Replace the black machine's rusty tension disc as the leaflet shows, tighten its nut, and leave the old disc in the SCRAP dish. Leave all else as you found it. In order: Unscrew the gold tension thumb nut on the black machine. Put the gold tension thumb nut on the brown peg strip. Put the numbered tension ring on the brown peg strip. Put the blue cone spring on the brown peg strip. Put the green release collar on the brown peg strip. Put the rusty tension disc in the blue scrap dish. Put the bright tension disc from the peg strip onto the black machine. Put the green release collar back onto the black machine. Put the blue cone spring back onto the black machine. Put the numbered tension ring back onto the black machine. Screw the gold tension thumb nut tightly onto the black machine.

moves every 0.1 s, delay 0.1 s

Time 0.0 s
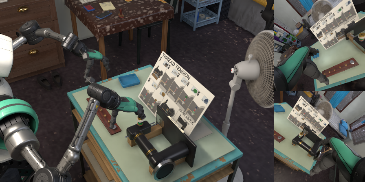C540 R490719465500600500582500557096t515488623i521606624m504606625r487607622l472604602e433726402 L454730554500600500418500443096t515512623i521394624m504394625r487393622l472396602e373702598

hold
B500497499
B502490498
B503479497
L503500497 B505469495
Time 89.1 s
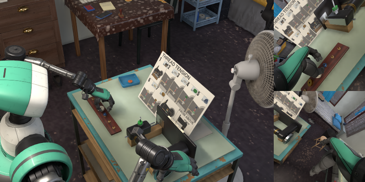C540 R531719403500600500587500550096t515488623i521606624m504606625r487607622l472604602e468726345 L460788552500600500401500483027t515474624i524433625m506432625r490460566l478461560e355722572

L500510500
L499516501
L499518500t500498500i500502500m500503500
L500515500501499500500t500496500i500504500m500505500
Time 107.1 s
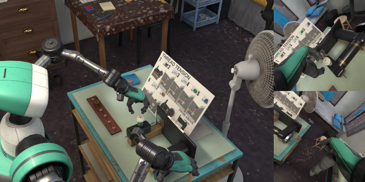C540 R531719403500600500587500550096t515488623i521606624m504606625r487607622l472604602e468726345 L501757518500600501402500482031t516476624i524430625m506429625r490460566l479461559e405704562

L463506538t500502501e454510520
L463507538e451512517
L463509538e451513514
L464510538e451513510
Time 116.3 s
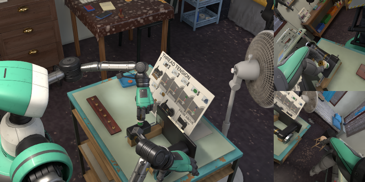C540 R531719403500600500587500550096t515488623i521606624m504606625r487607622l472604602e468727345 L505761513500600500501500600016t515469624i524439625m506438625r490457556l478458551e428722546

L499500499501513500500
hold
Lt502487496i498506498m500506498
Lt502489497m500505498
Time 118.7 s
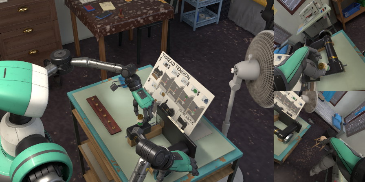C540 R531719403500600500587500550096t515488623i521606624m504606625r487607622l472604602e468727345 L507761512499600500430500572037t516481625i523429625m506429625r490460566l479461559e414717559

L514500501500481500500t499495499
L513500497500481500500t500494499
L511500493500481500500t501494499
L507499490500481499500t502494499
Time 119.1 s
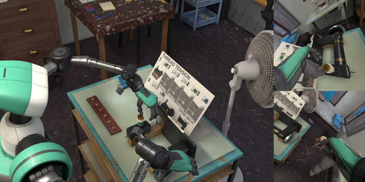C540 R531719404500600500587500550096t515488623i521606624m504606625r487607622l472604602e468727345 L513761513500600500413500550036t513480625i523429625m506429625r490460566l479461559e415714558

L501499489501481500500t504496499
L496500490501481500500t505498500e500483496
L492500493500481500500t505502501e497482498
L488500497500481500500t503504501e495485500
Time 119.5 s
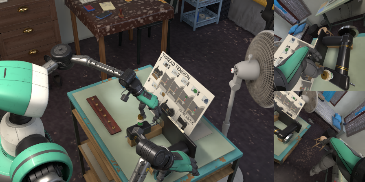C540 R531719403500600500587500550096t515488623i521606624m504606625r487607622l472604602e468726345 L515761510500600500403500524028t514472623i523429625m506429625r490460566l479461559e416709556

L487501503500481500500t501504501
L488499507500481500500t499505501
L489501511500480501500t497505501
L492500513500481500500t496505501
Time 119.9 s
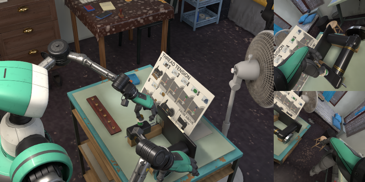C540 R531719403500600500587500550096t515488623i521606624m504606625r487607622l472604602e468727345 L510761510500600500400500497030t519474624i523429625m506429625r490460566l479461559e414704557

L495500516500481500500t495503500
L499500517500481501500t495501500
L503500515501481501500e505492493
L506499512501481500500t497497499
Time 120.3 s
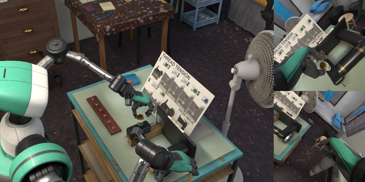C540 R531719403500600500587500550096t515488623i521606624m504606625r487607622l472604602e468727345 L507761516500600499405500469038t515482625i523429625m506429625r490460566l479461559e413702557

L509499509500481500500t499496499
L510500506500481500500t501495499
L510500501500482500500
L509500496500482500500t504496500
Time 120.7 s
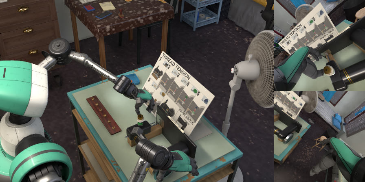C540 R531719404500600500586500550096t515488623i521606624m504606625r487607622l472604602e468727345 L510761521500600500417500444036t511480624i523429625m506429625r490460566l479461559e417700552

L506501491500481501500t505497500
L501501488500481501500t506500501
L496501487500481500500t505503501e514496481
L492500488500481500500t503505501
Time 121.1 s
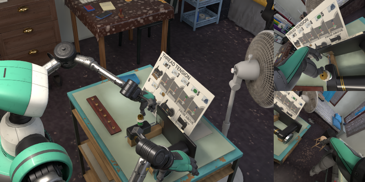C540 R531719404500600500587500550096t515488623i521606624m504606625r487607622l472604602e468727345 L513761519500600500436500423028t514472623i523429625m506429625r490460566l479461559e424701545

L488500491500481500500t501507501
L485501494500481501500t499507501
L483501499500481501500t497507501
L484500503500481501500t496505501
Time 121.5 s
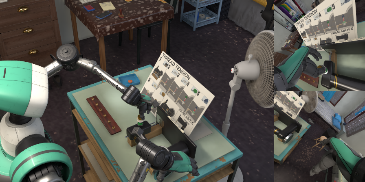C540 R531719403500600500587500550096t515488623i521606624m504606625r487607622l472604602e468727345 L509761515500600500460500408032t519476624i523429625m506429625r490460566l479461559e428699540

L486500507500482500500t495502500
L488500509500482500500t497499500e500498498
L491500512500481501500
L495499512500481501500t499496500
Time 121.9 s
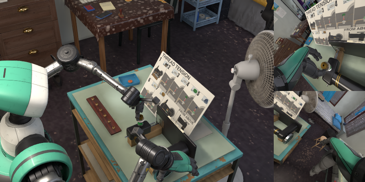C540 R531719403500600500587500550096t515488623i521606624m504606625r487607622l472604602e468727345 L503762518501600500486500401038t514482625i523429625m506429625r490460566l479461559e428700539

L501499512500484500500
L505500511500487500500t502494499
L509500508500492500500t505494499
L513500503t507495500
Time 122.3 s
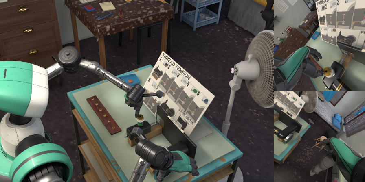C540 R531719403500600500587500550096t515488623i521606624m504606625r487607622l472604602e468727345 L502761522500600500510500400036t509480624i523429625m506429625r490460566l479461559e430701538

L514500497t507499500
L512501492t506502501
L508501489t504505501
L505500487500500500500t502507501
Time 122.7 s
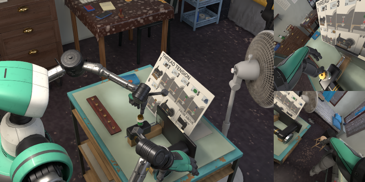C540 R531719404500600500587500550096t515488623i521606624m504606625r487607622l472604602e469727345 L507761523500600500513500401028t516472623i523429625m506429625r490460566l479461559e433703533

L500500487t500507501
L497500488t498507501
L496500492t497506501
Lt495504500
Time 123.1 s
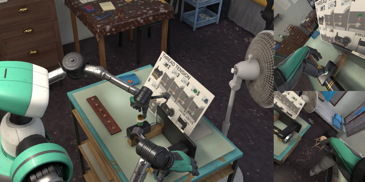C540 R531719403500600500587500550096t515488623i521606624m504606625r487607622l472604602e469727345 L508762518500600500513500401033t520477624i523429625m506429625r490460566l479461559e435704530

Lt496501500
Lt498498499
Lt499497500
Lt499496500
L498499499t499496500
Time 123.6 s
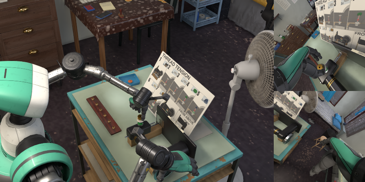C540 R531719403500600500587500550096t515488623i521606624m504606625r487607622l472604602e468727345 L507762517500600500513500401036t515480625i523429625m506429625r490460566l479461559e435703530

L494499497
L490500498t499496499
L487500500e493493509
L487499504t498496499
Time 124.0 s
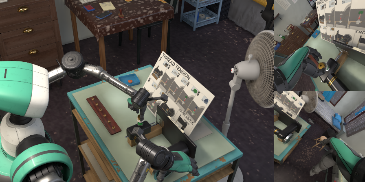C540 R531719403500600500587500550096t515488623i521606624m504606625r487607622l472604602e469727345 L504762516500600500513500401036t516480625i523429625m506429625r490460566l479461559e434703532

L490499508t498495499
L493500511
L497500513t501495499
L502500513
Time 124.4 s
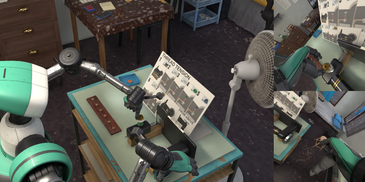C540 R531719403500600500587500550096t515488623i521606624m504606625r487607622l472604602e468727345 L501761519500600500513500401034t512478624i523429625m506429625r490460566l479461559e431701536

L506500512t503496500
L509500509t504497500
L512500505
L513501500t505501501
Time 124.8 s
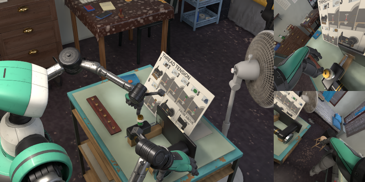C540 R531719404500600500587500550096t515488623i521606624m504606625r487607622l472604602e468727345 L503761523500600500513500401029t513473623i523429625m506429625r490460566l479461559e431702537

L512501495t504503501
L509501491t503505501
L506500488t502506501
L502500487t500507501
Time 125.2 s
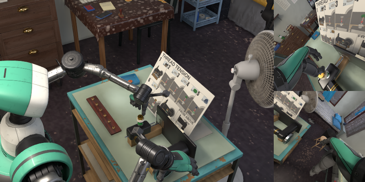C540 R531719404500600500587500550096t515488623i521606624m504606625r487607622l472604602e468727345 L508762521500600500513500401028t518472624i523429625m506429625r490460566l479461559e434703532

L498500487t498507501
L494500490t497506500
L490499492t496504500
L488499496
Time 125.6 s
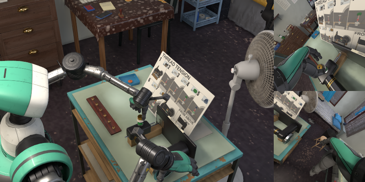C540 R531719403500600500587500550096t515488623i521606624m504606625r487607622l472604602e468727345 L507762516500600500513500401036t518480625i523429625m506429625r490460566l479461559e435704530

L488500500t497500500e493494509
L489500504t499497500
L491499507
L493500510t500495500
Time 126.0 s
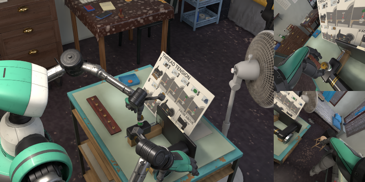C540 R531719403500600500587500550096t515488623i521606624m504606625r487607622l472604602e468726345 L502762517500600500513500401037t514481625i523429625m506429625r490460566l479461559e433702534

L497500512
L501500513t501494499
L505500513t503494499
L509500510t505495499
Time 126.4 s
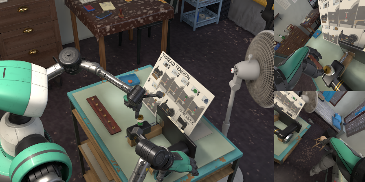C540 R531719403500600500587500550096t515488623i521606624m504606625r487607622l472604602e468727345 L501762521500600500512500401035t511479624i523429625m506429625r490460566l479461559e431701537

L513500506t506497500
L514500500
L513500495t505502501
L510500490t502503501
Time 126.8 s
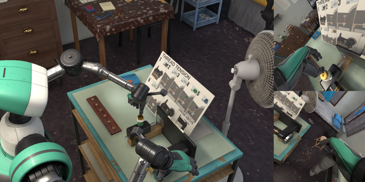C540 R531719404500600500587500550096t515488623i521606624m504606625r487607622l472604602e468727345 L506762523500600500513500401029t516473624i523429625m506429625r490460566l479461559e432703535

L506500488t501505501
L502500488t499506501
L498500488t497506500
L494500489t496506500
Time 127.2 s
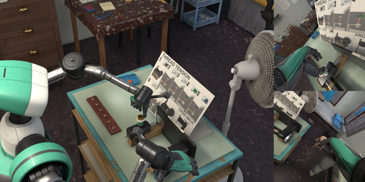C540 R531719403500600500587500550096t515488623i521606624m504606625r487607622l472604602e468726345 L508762519500600500513500401032t519476625i523429625m506429625r490460566l479461559e435704531

L491500492e497496503
L491499493t496500500i500504500m500505500e498495502
L495498492i500510500m500511500e501496497
L499499492t500495500i500501500m500501500
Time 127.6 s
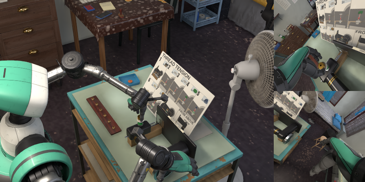C540 R531719403500600500587500550096t515488623i521606624m504606625r487607622l472604602e468727345 L505762515500600500513500401034t515480624i523431625m506431625r490460566l479461559e434703531

L501498495t501484497i499505499m500504498r500499498l500500499
Lt500498500i500502500m500502500r499500500l500500501
Lt500497500r500500501
Lt500503501i501499501m500499501l500500501
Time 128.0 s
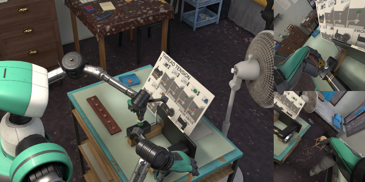C540 R531719403500600500587500550096t515488623i521606624m504606625r487607622l472604602e468727345 L505762513500600500513500401021t515472624i523436625m506436625r490460565l479461559e435702530

Lt501488497i499504498m500504497r500500499l500500499
Lt502477492i499510496m499509495r500500497l501500497
Lt503473490i498513495m499513494
L500499500500502500500t503475491r500500497l501500497
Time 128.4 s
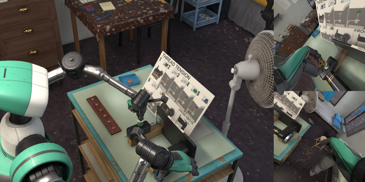C540 R531719403500600500587500550096t515488623i521606624m504606625r487607622l472604602e468727345 L505762513500600500513500401017t515469623i523437624m506438624r490460564l479461558e435702530

L500499500500516500500m500511496r500500497
L500499501500532500500t503479493i499511497m500510497l500500498
L500499501500541499500t502480493m500509497r500500497l500500498
L500499500500543499500t502478492i499512496m500509496l500500498e476490531
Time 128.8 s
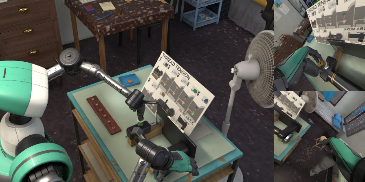C540 R531719403500600500587500550096t515488623i521606624m504606625r487607622l472604602e468727345 L505762513500600500482500402016t516469623i523437625m506439624r490460561l479461555e432701534

L501499500500543500500t500483494i498509497m500506497r500499497l500499498
L501499500500543500500t500484495l500499498
L501499500500543500500t500485496i499508498m500505498r500499498l500499498e473502530
L500499500500541500500t500484495m500506498
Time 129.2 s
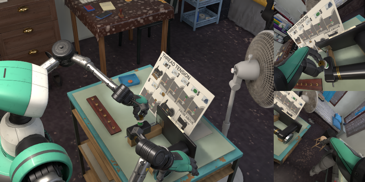C540 R531719404500600500587500550096t515488623i521606624m504606625r487607622l472604602e468727345 L505762513500600500428500431016t516470624i523437625m506439624r490459558l479460553e422699547

L500499499500527499500t499485495m500505498r499499499l500499499
L500499499499511499500r499499499l500499499
L501499499
Lt497484495i498510497r500499499
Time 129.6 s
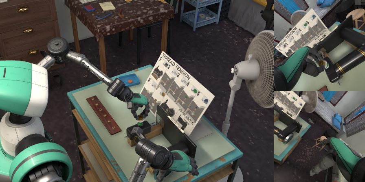C540 R531719404500600500587500550096t515488623i521606624m504606625r487607622l472604602e468727345 L505762513500600500410500457015t518469624i524437625m505440624r490459557l478459551e415700555

L501499499500500500500t497482494m501506497r500498499
Lt497481493
L500499499500502500500
L501499499500513500500t497482494
L501499499500527500500e487504511
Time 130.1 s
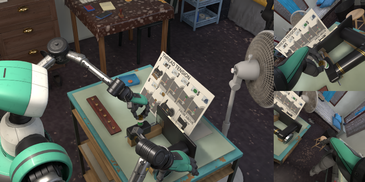C540 R531719404500600500587500550096t515488623i521606624m504606625r487607622l472604602e468727345 L505762513500600500409500458015t517469624i524437625m506440624r490457556l478459551e414700555

L500499499499534500500
L500499499499534500500
L501499499500523500500
L501499499500510499500t496483494
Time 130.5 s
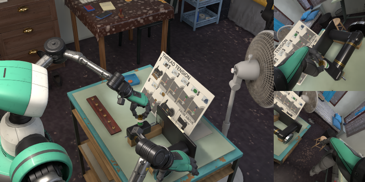C540 R531719404500600500587500550096t515488623i521606624m504606625r487607622l472604602e468727345 L505762514500600500400500499015t517469624i524437625m506440624r490457556l478459551e409704560

L500499498
hold
Lt494483494m501505498
hold
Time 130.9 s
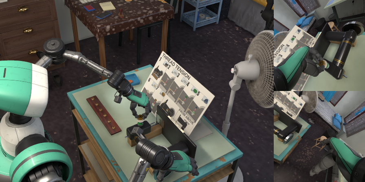C540 R531719404500600500587500550096t515488623i521606624m504606625r487607622l472604602e468727345 L505762514501600500400501508015t518469624i524437625m506440624r490457556l478459551e408705561

L500499498500502501500
L500499498500514501500
L500499498500527501500
L500499498500534500500t493483494
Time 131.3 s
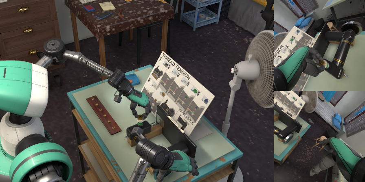C540 R531719404500600500587500550096t515488623i521606624m504606625r487607622l472604602e468727345 L505762514500600500401500515015t518469624i524437625m506440624r490457556l478459551e408706561

L500499497500535500500
L499499497499524500500e505511499
L499499497499511500500
Lt492483494m501503498
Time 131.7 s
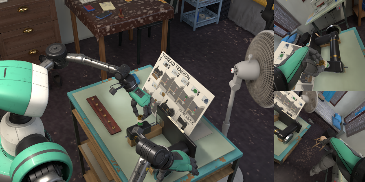C540 R531719404500600500587500550096t515488623i521606624m504606625r487607622l472604602e468727345 L505762514500600500416500555015t518469624i524437625m506441624r490457556l478459551e409713562

Lt496482494i498513496m500505498
Lt503486496m500504499
hold
Lt504489497i498510497m500503499
Lt501496499i499504499m500501499
Lt499500500i500499500m500499500
Lt500501500i500499500m500498500
Lt500501500i500498500m500497500
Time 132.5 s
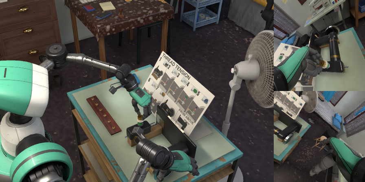C540 R531719404500600500587500550096t515488623i521606624m504606625r487607622l472604602e468727345 L506761514501600500418501557013t509468623i524437626m506442624r490457556l478459551e409713562

Lt500502500i500498500m500497500
Lt501504500i500495500m500494500r500501501l500500501
Lt505512501i500490500m500486500r500502504l500500503
Lt507516501i500490500m500484500r500501503l500501503
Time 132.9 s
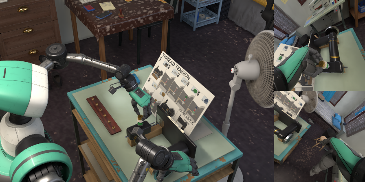C540 R531719403500600500587500550096t515488623i521606624m504606625r487607622l472604602e468727345 L505761513501600500418501557020t508471623i524434626m506437625r490457556l478459551e409713562

Lt505510501m500490501r500502506l501502505
Lt503503500r500500504l501501503
Lt501499500m500501500r500500504l500500503
Lr500500502l500500502
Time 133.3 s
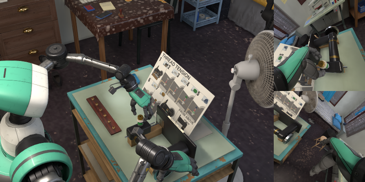C540 R531719403500600500587500550096t515488623i521606624m504606625r487607622l472604602e468727345 L505761513500600500418500557045t514484624i524424626m506423625r490459562l478460556e409713562

Lr500500502
Lr500500502
L500497500r500500502l501500501
L500493500500499500500
L499485500500494500500r500501501
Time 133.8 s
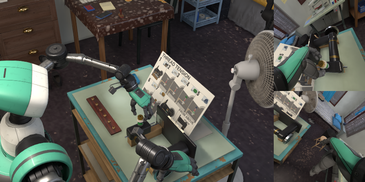C540 R531719403500600500587500550096t515488623i521606624m504606625r487607622l472604602e468727345 L505761513500600500418500557044t515483624i524424626m506424625r490459565l478460558e409713562

L498478501500488500500l500501501
L493472503500485500500
L487469505500484500500
L479469509500484500500e477478506
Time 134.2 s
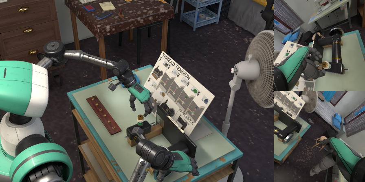C540 R531719403500600500587500550096t515488623i521606624m504606625r487607622l472604602e468727345 L504753514500600500411500545044t515483624i524424626m506424625r490460566l479461559e407708562

L473474512500484500500
L472480513500484501500
L474487512500484501500
L478491510500485501500
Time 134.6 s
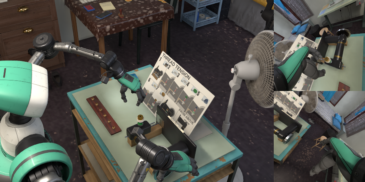C540 R531719403500600500587500550096t515488623i521606624m504606625r487607622l472604602e468727345 L494742518500600500403500523044t515483624i524424626m506424625r490460566l479461560e396700566

L482494507500485501500
L488496505500484501500
L493497503500485500500
L497499501501490500500e499491497
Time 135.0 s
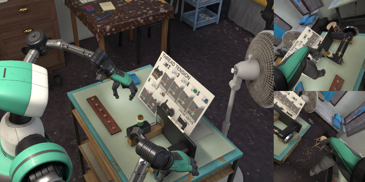C540 R531719403500600500587500550096t515488623i521606624m504606625r487607622l472604602e468727345 L486739522500600500400500500044t515483624i524424626m506424625r490460566l479461560e389698567

hold
hold
hold
hold
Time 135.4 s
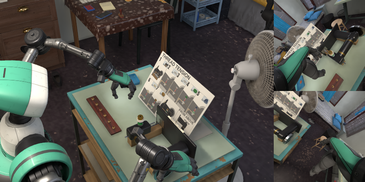C540 R531719403500600500587500550096t515488623i521606624m504606625r487607622l472604602e468727345 L486739522500600500400500491044t515483624i524424626m506424625r490460566l479461560e389695566

hold
hold
hold
hold
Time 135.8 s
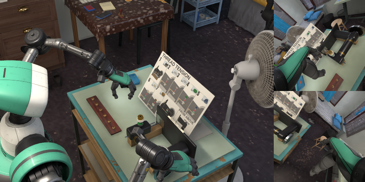C540 R531719403500600500587500550096t515488623i521606624m504606625r487607622l472604602e468727345 L486739522500600500400500491044t515483624i524424626m506424625r490460566l479461560e389695566

hold
hold
